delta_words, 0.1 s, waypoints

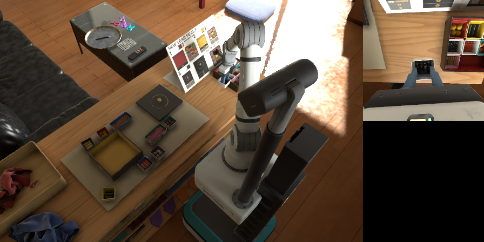R 242 1166 1133, -1 100 0, 63 0 78, 34. Base. Camera 1308, 0 81 59, 100 0 0

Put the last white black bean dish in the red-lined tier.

R right 25 away 24 tipaway 1 ccw 2 open 4 B501500500
